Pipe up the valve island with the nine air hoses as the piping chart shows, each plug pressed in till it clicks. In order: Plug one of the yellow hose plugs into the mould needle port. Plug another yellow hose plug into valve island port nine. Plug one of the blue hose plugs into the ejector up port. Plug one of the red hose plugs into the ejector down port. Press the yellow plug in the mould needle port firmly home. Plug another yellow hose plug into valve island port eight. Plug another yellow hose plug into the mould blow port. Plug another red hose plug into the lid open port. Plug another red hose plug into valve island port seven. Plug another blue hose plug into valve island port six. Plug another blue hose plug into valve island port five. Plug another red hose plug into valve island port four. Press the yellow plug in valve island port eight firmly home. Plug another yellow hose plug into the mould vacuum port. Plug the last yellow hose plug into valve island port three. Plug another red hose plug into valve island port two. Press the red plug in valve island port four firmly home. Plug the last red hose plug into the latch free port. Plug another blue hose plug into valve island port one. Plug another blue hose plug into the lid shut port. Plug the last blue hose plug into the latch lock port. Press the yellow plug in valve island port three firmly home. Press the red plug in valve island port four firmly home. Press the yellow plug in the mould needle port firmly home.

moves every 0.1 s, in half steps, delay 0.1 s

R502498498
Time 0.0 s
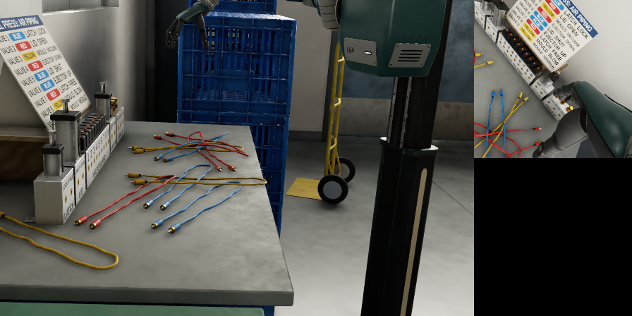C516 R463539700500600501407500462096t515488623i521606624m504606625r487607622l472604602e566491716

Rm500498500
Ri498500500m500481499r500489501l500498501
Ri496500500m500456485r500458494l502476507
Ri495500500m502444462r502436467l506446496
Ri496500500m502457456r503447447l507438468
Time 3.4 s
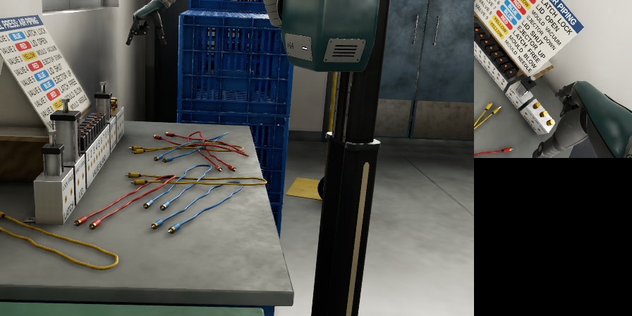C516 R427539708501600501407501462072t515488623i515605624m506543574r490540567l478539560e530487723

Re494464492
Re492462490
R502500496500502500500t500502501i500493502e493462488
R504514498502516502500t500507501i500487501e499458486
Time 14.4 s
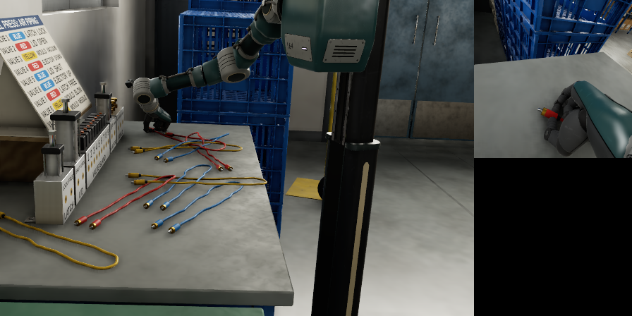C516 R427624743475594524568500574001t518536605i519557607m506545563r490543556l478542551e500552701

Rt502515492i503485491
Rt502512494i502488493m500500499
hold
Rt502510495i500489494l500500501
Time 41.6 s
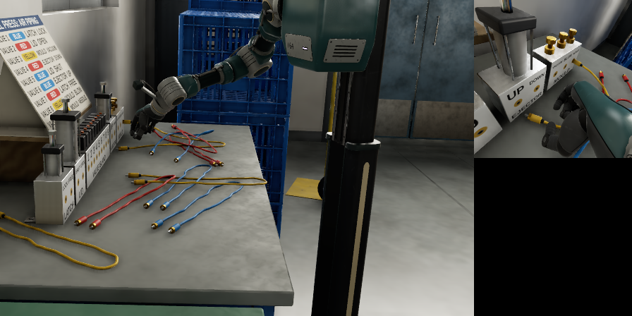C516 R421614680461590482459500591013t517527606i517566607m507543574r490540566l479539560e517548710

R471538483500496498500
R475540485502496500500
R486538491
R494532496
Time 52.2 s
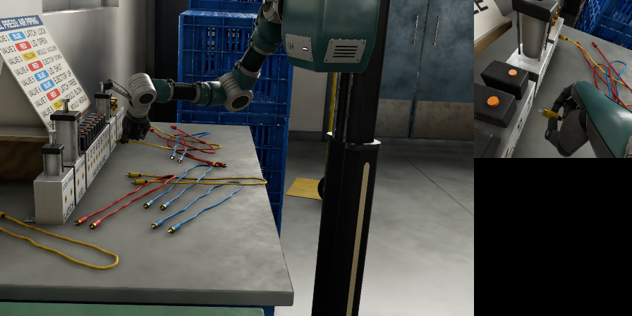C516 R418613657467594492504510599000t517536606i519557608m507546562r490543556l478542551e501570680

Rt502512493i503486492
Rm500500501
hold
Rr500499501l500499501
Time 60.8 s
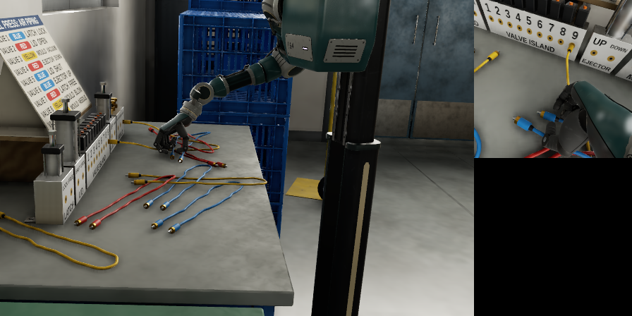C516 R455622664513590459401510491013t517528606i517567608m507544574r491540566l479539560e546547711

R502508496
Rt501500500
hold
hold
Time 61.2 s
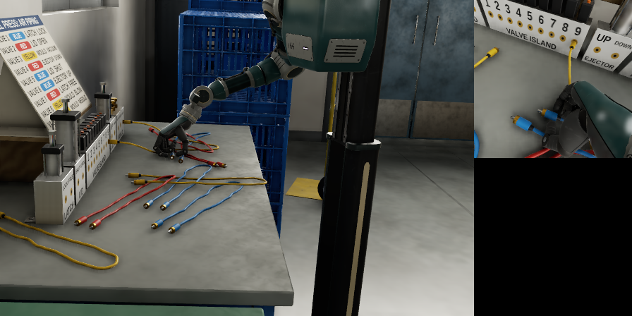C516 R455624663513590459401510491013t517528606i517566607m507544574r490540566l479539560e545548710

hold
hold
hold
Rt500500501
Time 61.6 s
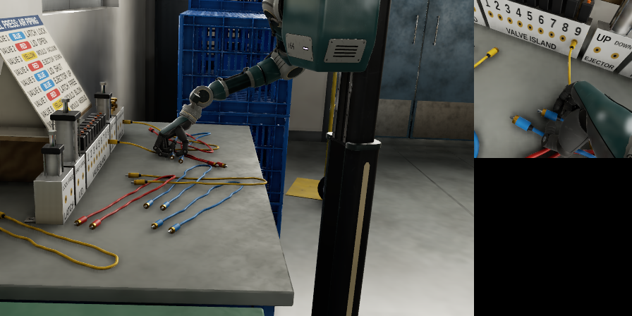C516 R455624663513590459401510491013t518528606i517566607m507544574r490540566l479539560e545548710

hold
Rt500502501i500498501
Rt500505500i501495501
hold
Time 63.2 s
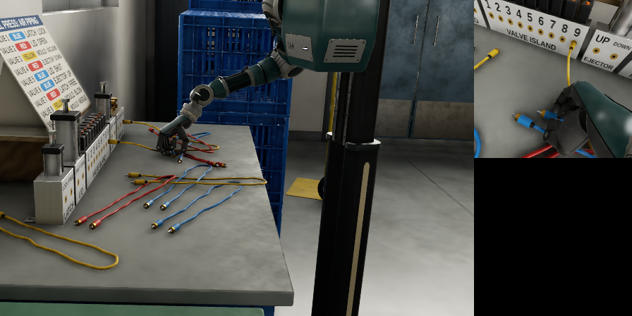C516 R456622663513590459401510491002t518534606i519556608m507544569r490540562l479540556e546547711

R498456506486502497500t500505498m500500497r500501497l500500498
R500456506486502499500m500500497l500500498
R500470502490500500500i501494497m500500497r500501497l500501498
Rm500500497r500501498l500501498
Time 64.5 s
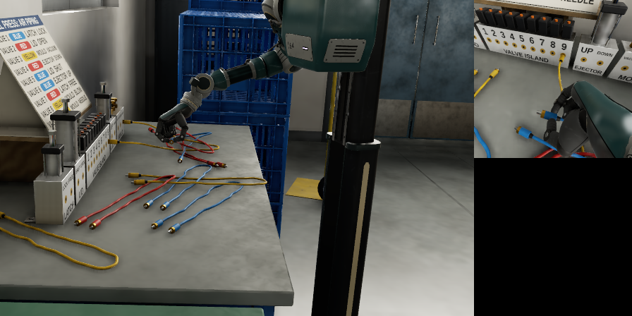C516 R453612665509585448401510500002t517533607i519557608m507545563r490542556l478541551e548543712

R446490491498576500500t502516491i502485490e531624395
R442490489496580502500t503519489i502482488
R440492489498582502500t503521487i505480486m500500499
R440492489498582500500t503524485i505478484
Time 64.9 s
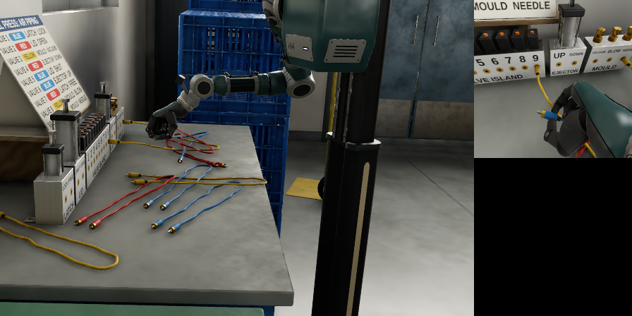C516 R442609663483584448412510546002t517534606i518556608m507545563r490543556l478541551e553564694

R442494495500582498500t504526482i506476481e445590349
R446496503502582496500t504528479i506474478r499500499l500501499e427562384
R453498520504578492500e411536430
R458498536507574486500e400518459
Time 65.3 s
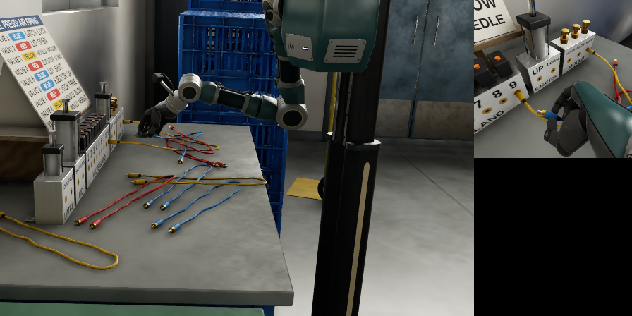C516 R429608664458584464450511586001t517535606i518556608m507545562r490543556l478541551e544582666

R464502542505568484500t504527480e400510461
R468506537503558484500e406506457
R473520521503540488500e430502467
R478530509502520492500
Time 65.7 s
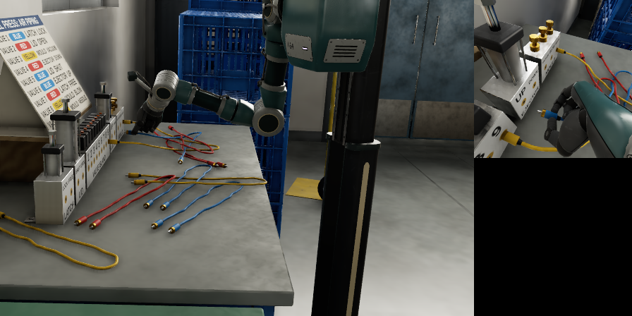C516 R421609672454588487495511599001t517535607i519557609m507545562r489543556l478542551e525585658

R488526501t504526481i506475479
R496510500500502500500t503522485i505477483m500500499r500501499
Rt502518488i504481486m500501498r500501498l500501499
Rt502514492i503485490
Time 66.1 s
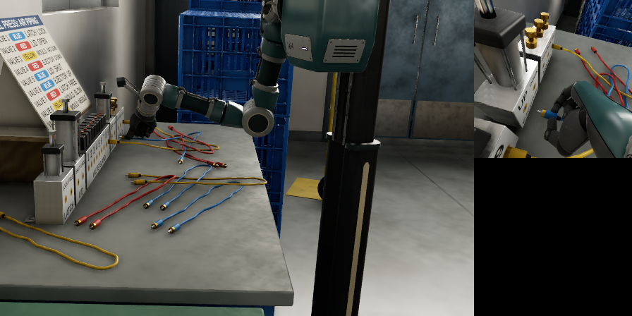C516 R418613674456590492504511599001t517535607i518557609m507545562r489543555l478542551e520585655

Rt502513492r500501500
Rm500499501r500500501l501499501
hold
R504498500
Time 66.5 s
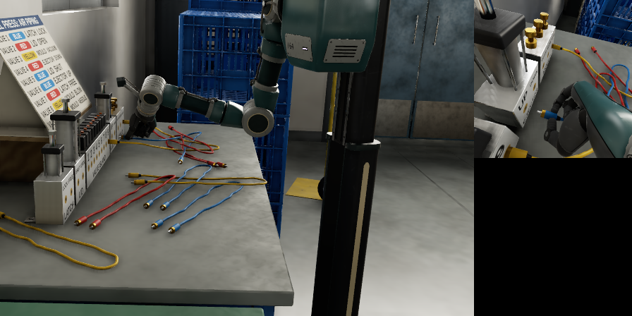C516 R418613674456590492504511599002t517534607i519556609m507546561r490544555l477543550e520585655

hold
hold
R502498500
hold
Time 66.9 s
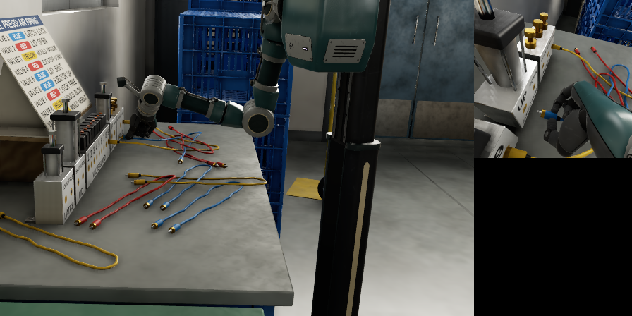C516 R418613674456590492504511599002t518534607i519556608m507545562r490543555l478542551e520585655

hold
hold
hold
hold
hold
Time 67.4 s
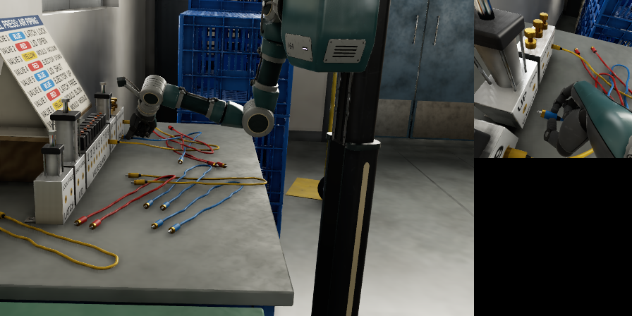C516 R418613674456590492504511599002t518534607i519556608m507545562r490543555l478542551e520585655

hold
hold
hold
R492496498500500496500
R482494495500500492500
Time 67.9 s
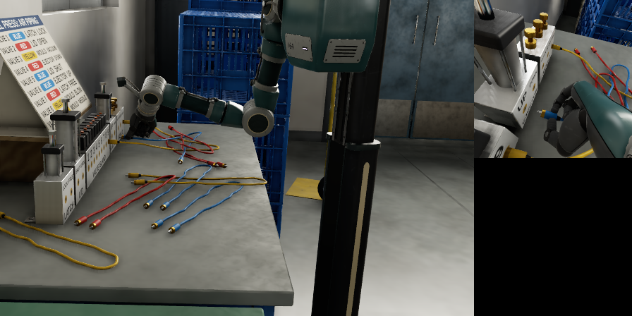C516 R418613674456590492504511599002t518534607i519556608m507545562r490543555l478542551e520585655

R476492495500500492500
R480496495500500494500
R486496497
R488498497
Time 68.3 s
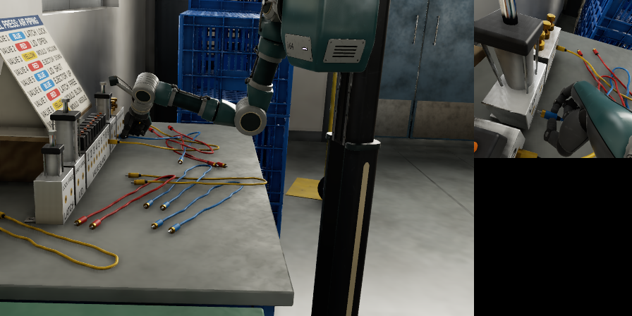C516 R414612674461592492505510599002t518534607i519556608m507545562r490543555l478542551e514584655

R490498498
R492498498
R494496496t502515492i503484490m500500501
R494496496t503518490i504482487
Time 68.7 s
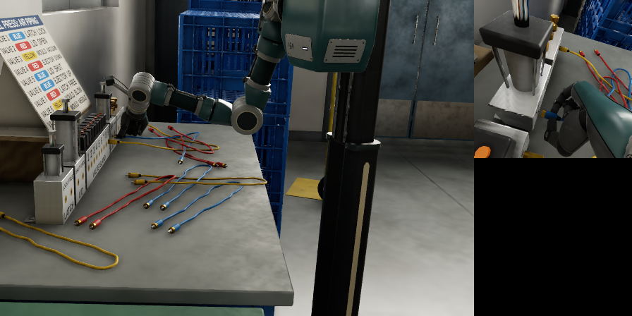C516 R412612674461592493505510599002t517534606i519556608m507545562r490543555l478542551e511584654

Rt503521488i504480485
Rt504523485i505478482
Rt504525483i506476480
R494496496t505528480i507474477
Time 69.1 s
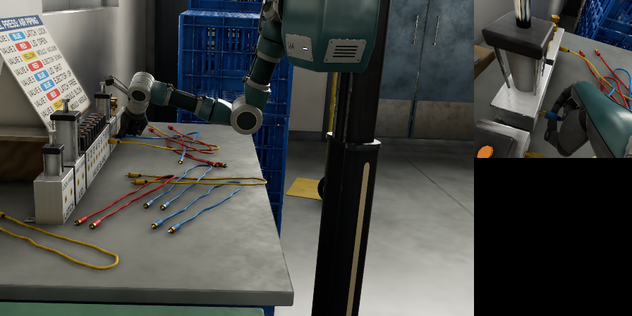C516 R412612674461592493505510599001t517534606i518556608m507545563r490543555l478542551e511584654

R490496496
R484496495
R480496493t505527481
R478496493
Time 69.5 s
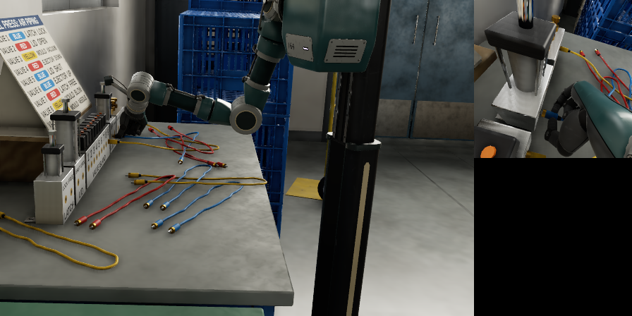C516 R411612673461592493505510599001t516535606i518557608m507545563r490543555l478542551e510583654

R476496493
R476496495
hold
R490496496
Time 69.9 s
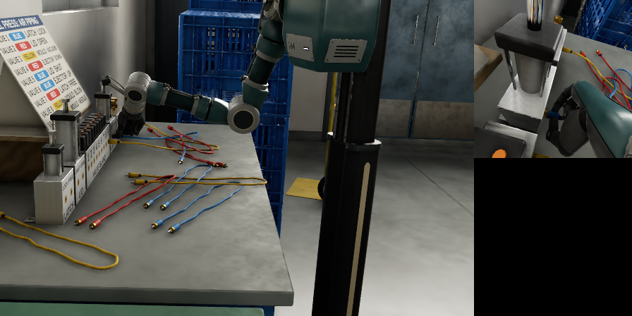C516 R409612673461592493506510599000t515536606i518558609m507545563r490543555l478542551e508583653

R500496498
R504496498
hold
hold
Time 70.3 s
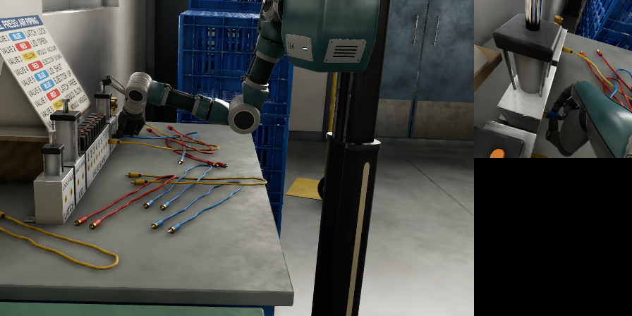C516 R409612673461592492505510599000t515536606i518558609m507545563r490543555l478542551e509583654

hold
hold
hold
hold
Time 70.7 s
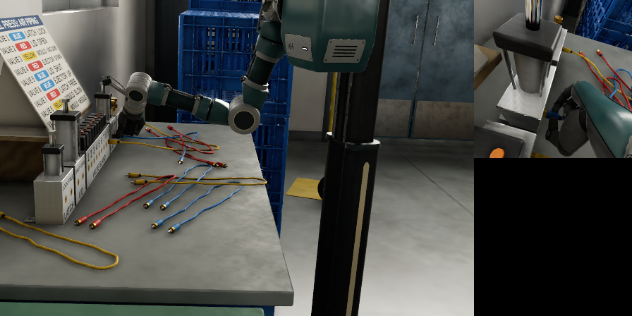C516 R410612673461592492505510599000t516536606i518558609m507545563r490543555l478542551e509583654

hold
hold
Rt506526480i507473478
hold
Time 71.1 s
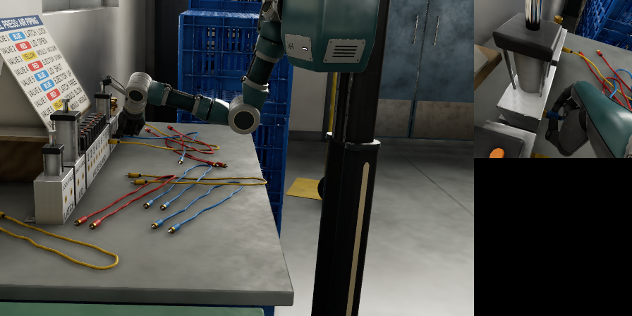C516 R410612673461592492505510599000t516536606i518558609m507545563r490543555l478542551e509583654

hold
hold
hold
hold
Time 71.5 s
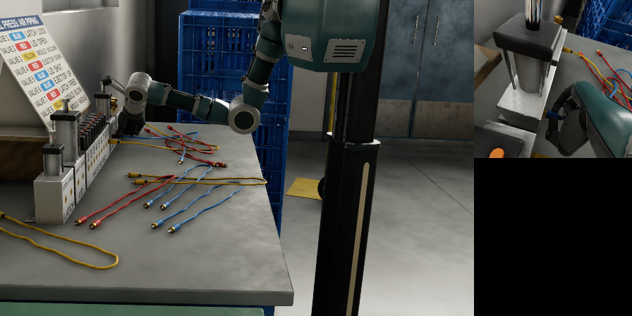C516 R410612673461592492505510599000t516536606i518558609m507545563r490543555l478542551e509583654

hold
hold
hold
hold
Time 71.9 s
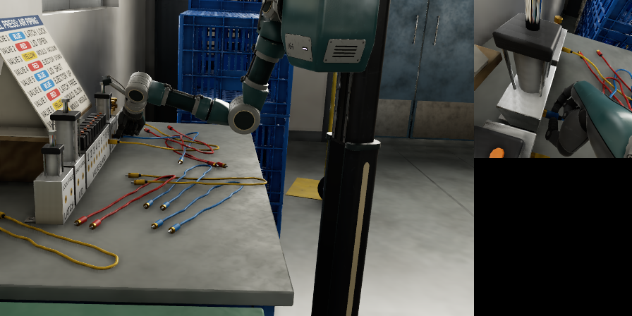C516 R410612673461592492505510599000t516536606i518558609m507545563r490543555l478542551e509583654

hold
hold
hold
hold
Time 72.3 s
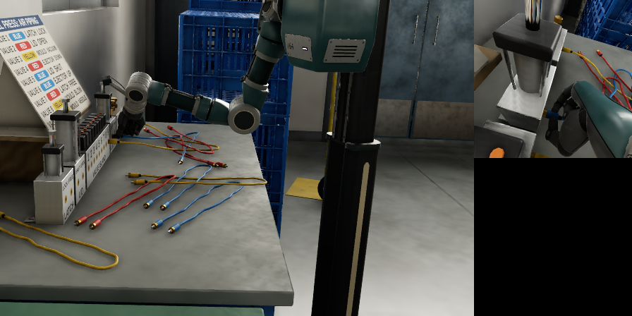C516 R410612673461592492505510599000t516536606i518558609m507545563r490543555l478542551e509583654

hold
Rt503518488i504480487
R502496498t501505498i501494498
R502494498t500499500i500501500
R504492498t500498500
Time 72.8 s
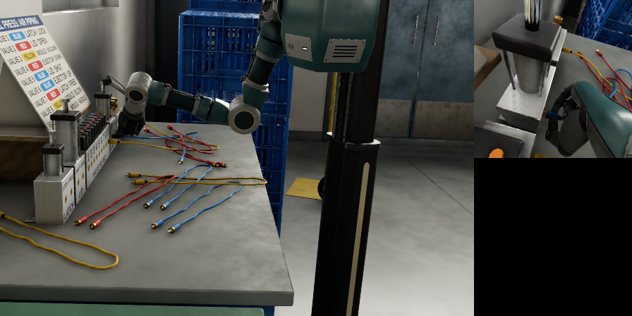C516 R410612674461592492505510599001t516535606i518558609m507545563r490543555l478542551e509583654

R516474501t500498499i500502499
R529456511500502500500t500497500i500502499e511500517
R540454542502516500500t500493501i499506499m500499503r500499502l500499501e511498523
R542464580504530500500t501494501i499507499m500499507r500496504l501497503
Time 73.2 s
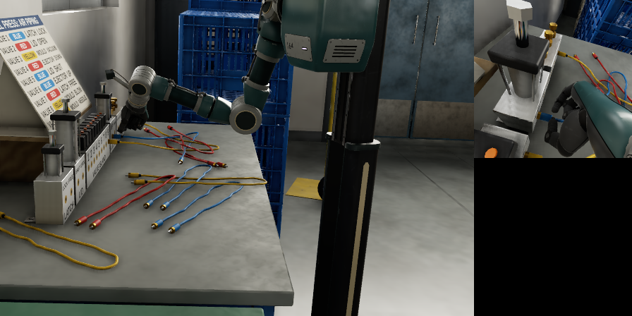C516 R412608674461592492505510599004t516533606i518560609m507545563r490543555l478542551e511583655

R537484608506542500500t501496500i499505499m500498507r500499505l500499504
R532498622506548500500m499499507r500499503l501498504
R530508626508552500500t501500500m499500505r500500506l501499506
R530512626508552500500i500499500e473484531
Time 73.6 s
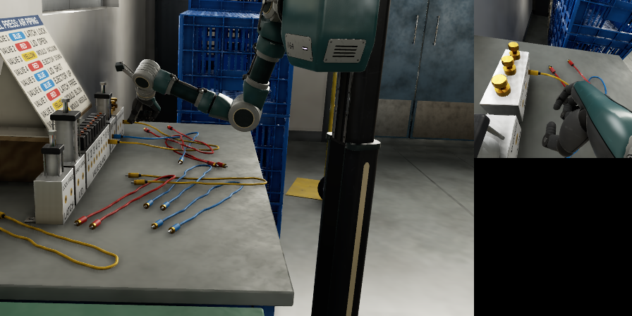C516 R420604697460591508534507594012t517528606i517567608m506543571r490541560l478540555e511582659

R528514623508550498500m500501502r500499505
R526516621506548498500r500500502
R525518609506544498500
R522520593506538498500
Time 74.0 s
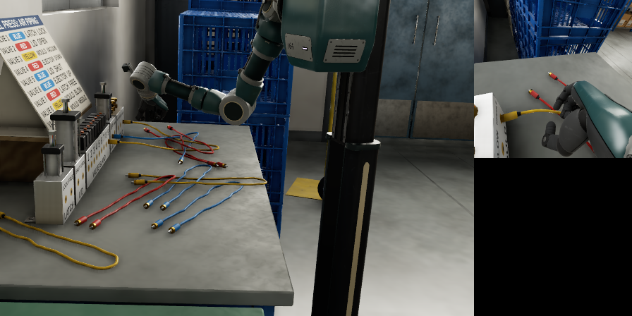C516 R425607723466591524564503577012t517528607i517566608m506544574r490540566l479539559e505579665

R517526563504528498500
R510532539502518498500
R505524514
R504508504502502500500
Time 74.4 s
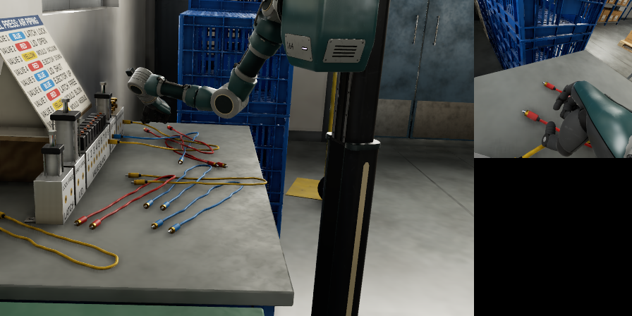C516 R428613735473591532576500565012t517528607i517566608m506544574r490540566l479539559e498575668

hold
hold
hold
hold
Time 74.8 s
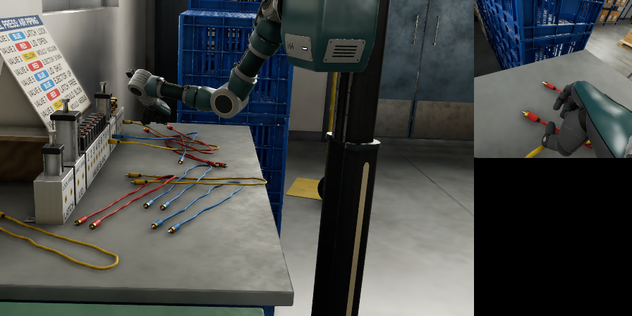C516 R428613735473591532576500565012t517528607i517566608m506544574r490540566l479539559e498575668

Rt500500499
hold
hold
R491510512500498500500
R479524525500496500500
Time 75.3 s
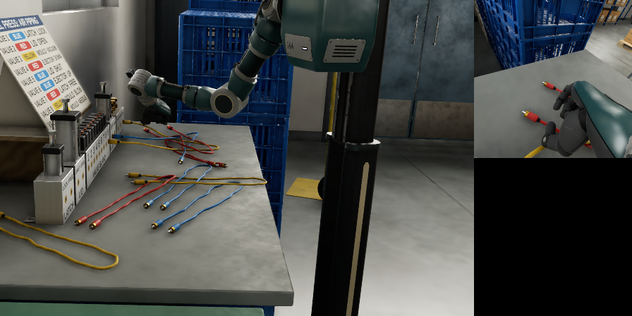C516 R428614735473591532576500565013t517528606i517566608m506544574r490540566l479539559e498575668

R473534531500494500500
R477538527500494500500t501500501
R483536517t502499501
R494534510
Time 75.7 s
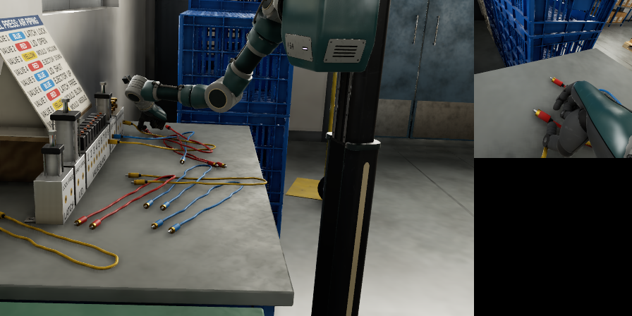C516 R423620741471591531573500568012t516528606i517566608m506544574r490540566l479539559e493571671

R500524502t503500500
hold
hold
R502504496
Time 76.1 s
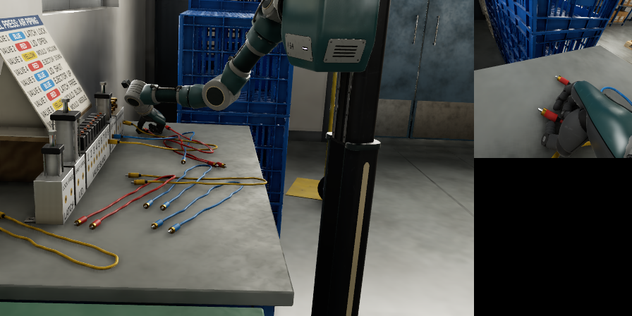C516 R422624742471591531573500568012t518528606i518566607m506544574r490540566l479539559e491570672

Rt500499501i500501501
hold
hold
hold
Rt499501500i499499501
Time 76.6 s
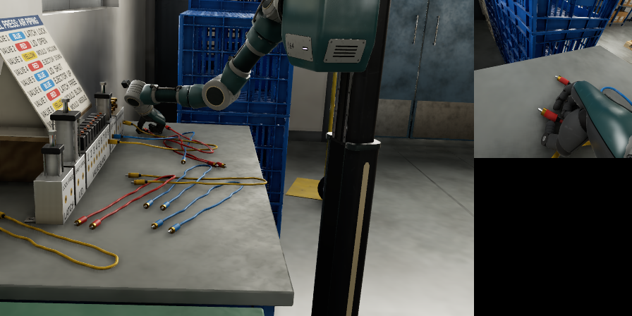C516 R422624742471591531573500568012t518528606i518566607m506544574r490540566l479539559e491570672

Rt499504500i500496501
hold
Rt500504500i501495500
Ri501495500
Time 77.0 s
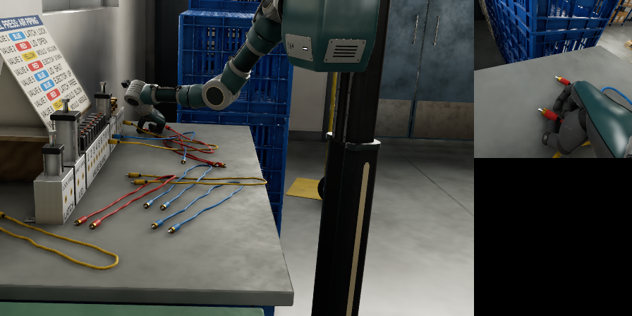C516 R422623742471591531574500568008t518531606i518564608m506544574r490540566l479539559e491570672

Ri501495500
Rt499502500i500495500
Rt500499499i500498499
Rt500504498i500495498m500500498r500500498l500501499
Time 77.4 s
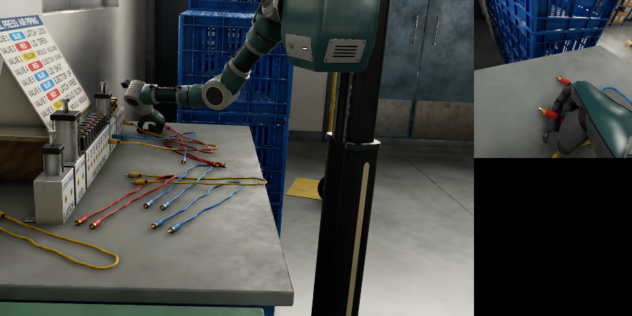C516 R422624742471591531574500568004t518533606i519559608m506544574r490540566l479539559e491570671

Rt501509496i502491496m500500497r500500497l501500497
R504502496t501510496i502490496m500500497
R504496496m500500497r500500497l501500497
R504484496500500500500t501510496m500500497r500500497l501500497
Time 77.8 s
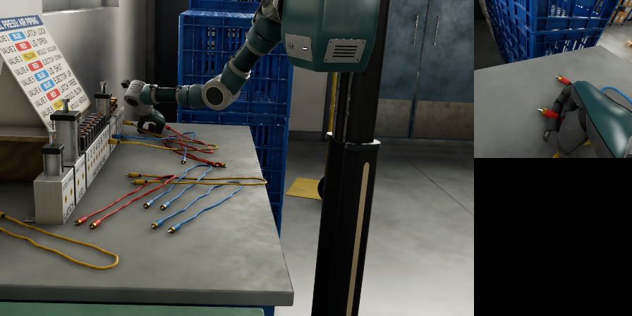C516 R422624742471591531573500568002t518534606i519557607m506544571r490540563l479539557e491570671

R506460496504500504500i501490495m500500497
R508438494510500508500t501509496i501491495m500500497r500500497l500500498
R510428492512500511500t501506498i500493497m500500497l500500498e528514505
R508432492512500509500t501507497m500500497r500501497
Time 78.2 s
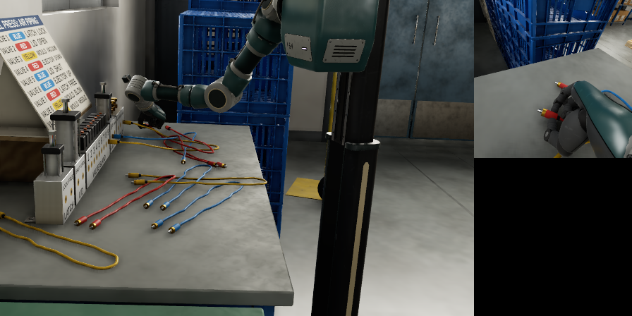C516 R422617742469589533573500568001t517534606i519557608m506544568r490540560l479539554e494572671

R504454496508500506500t501508496i501492496m500500497l500501498
Rt501509495i502491495
Rt501506497i501493496m500501498r500501499
Rt501504498i500495497l500501499
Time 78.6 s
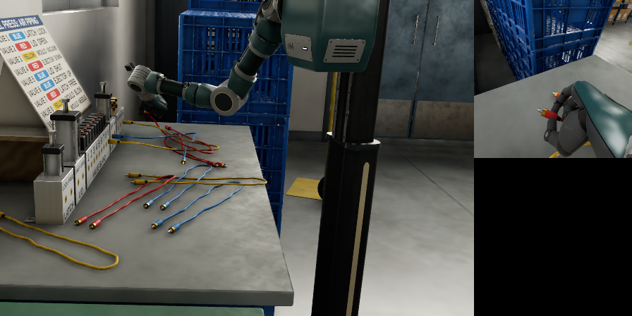C516 R423608741465586538573500568002t517534606i519557608m506544564r490541557l479540552e498573671

Rr499501499
Rr499501499
Rr499501499l500501500
hold
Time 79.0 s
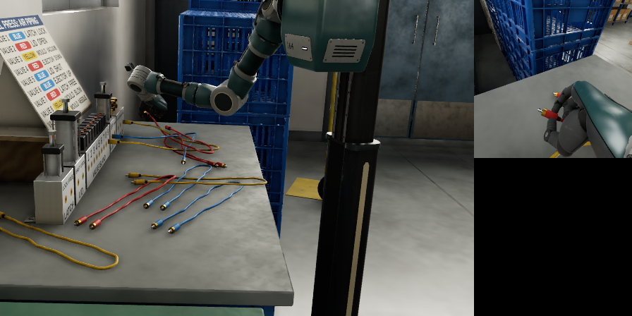C516 R423608741465586538573500568003t517534606i518558608m506545563r490542557l478541551e498573671

hold
hold
R505482486498492502500t501508496i502492496m500500501r500500501
R506470468498482502500t502513494i503487493l501500501
R511476438494464504500t502514493i503487492
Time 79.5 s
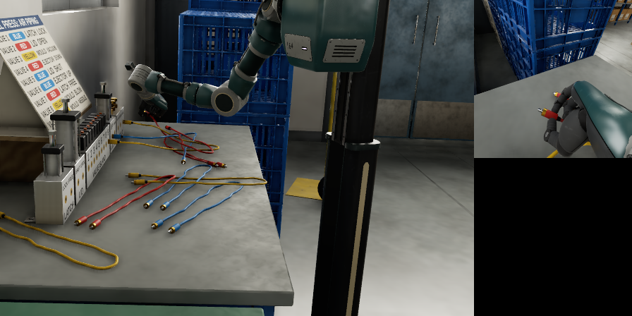C516 R423606739463586536571501570002t517534606i519557608m506545563r490542556l478542551e499574671

R512494410490448506500i503487492r500501499
R513504393488436507500t502516491i503486491m500500499l500500499e599536487
R511504386486432507500t503518489i504483489e598526495
R511504384486430503500t503521487i504481487e590514502
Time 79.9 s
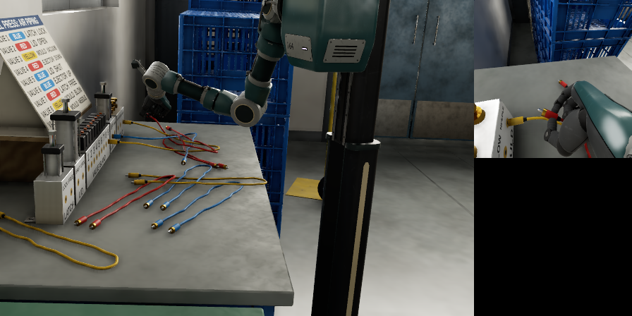C516 R424605720451586515541508591001t517535606i519557608m506545563r490543556l478542551e513581668

R509504384484430503500t504523486i505479485e580506508
R509506384484430501500t504525483i505477482e569500515
R510506382484428499500t505527481i506475480e557494521
R508504382484428495500e539490528
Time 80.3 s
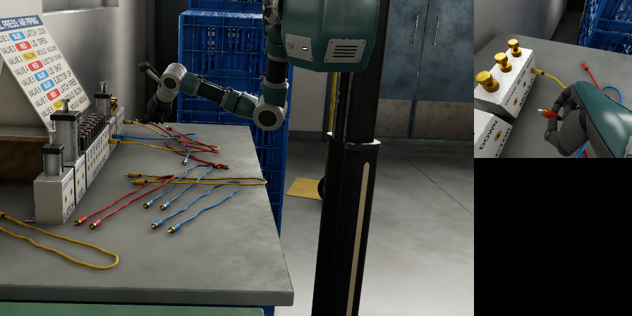C516 R426606696451585482495518598001t517535606i519557608m506545563r490543556l478542551e530583669

R503504392480436493500e515488531
R487504439473474485500e465492520
R472504493467514474500
R461502526465538472500
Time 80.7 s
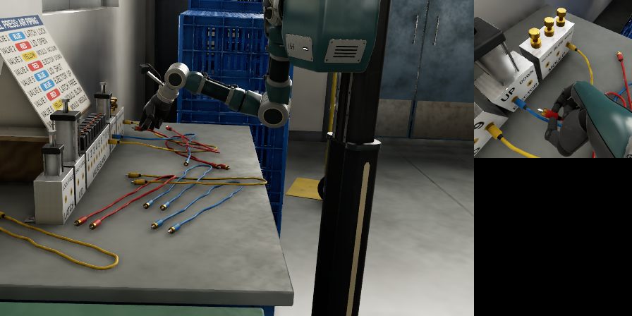C516 R426607679466583456468534589000t517536606i519557608m506545563r490543556l478542551e533581673

R464508532471538477500
R471520523481526487500
R477530511490514494500t505525483i506476481
R488524501t505525482
